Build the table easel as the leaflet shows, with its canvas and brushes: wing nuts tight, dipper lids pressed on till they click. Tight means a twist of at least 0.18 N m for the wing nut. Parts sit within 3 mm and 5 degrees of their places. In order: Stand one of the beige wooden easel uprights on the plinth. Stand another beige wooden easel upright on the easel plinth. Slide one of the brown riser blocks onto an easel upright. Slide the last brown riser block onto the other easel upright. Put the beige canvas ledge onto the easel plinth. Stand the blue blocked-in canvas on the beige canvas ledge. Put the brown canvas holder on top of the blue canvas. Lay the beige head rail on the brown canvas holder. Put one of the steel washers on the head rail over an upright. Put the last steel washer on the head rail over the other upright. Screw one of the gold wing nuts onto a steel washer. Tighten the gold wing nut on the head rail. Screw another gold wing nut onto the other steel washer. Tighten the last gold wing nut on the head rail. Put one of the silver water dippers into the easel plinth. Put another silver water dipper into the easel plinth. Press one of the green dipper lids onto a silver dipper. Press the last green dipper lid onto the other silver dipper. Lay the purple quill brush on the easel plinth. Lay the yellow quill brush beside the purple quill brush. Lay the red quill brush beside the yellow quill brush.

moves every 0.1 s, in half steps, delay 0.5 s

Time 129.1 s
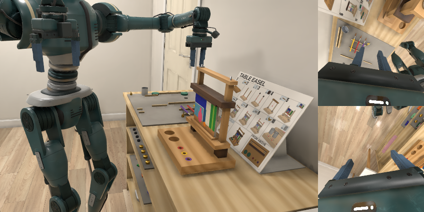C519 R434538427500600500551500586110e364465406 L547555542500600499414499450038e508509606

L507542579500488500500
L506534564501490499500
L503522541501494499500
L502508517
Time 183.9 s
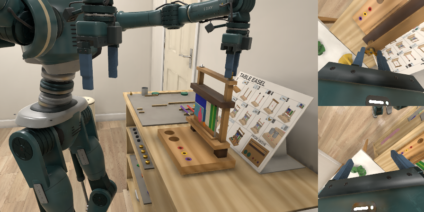C519 R472538391500600500526500597110e410465352 L560544447498600499562502578034e516500506

L500500500501422499500
L500500500500402500500
L500500500500396500500
L500500500500394500500
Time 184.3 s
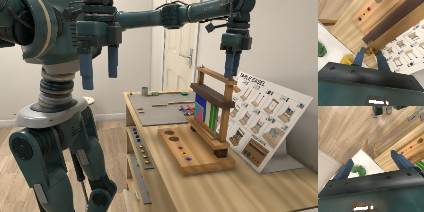C519 R472538391500600500526500597110e410465352 L560544447498600499559502581048e516500506

L500500500500394500500
L500500500499396499500
L500500500499394499500
L501500501500394500500
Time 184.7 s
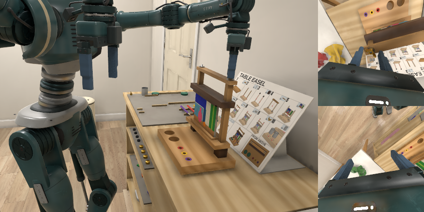C519 R472538391500600500526500597110e410465352 L560544447499600499506501600043e516500507

L501500501499394501500
L500500500499394501500
L500502500500394500500
L500502500500394500500e500506497
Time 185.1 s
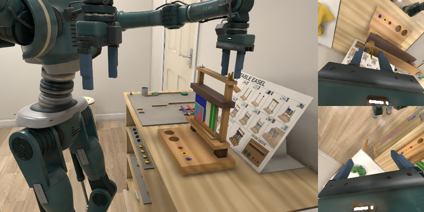C519 R472538391500600500526500597110e410465352 L560544447500600498434502575043e517500508

L500500500500394500500
L500500500500394500500
L500500500500402500500
L500500500500438500500
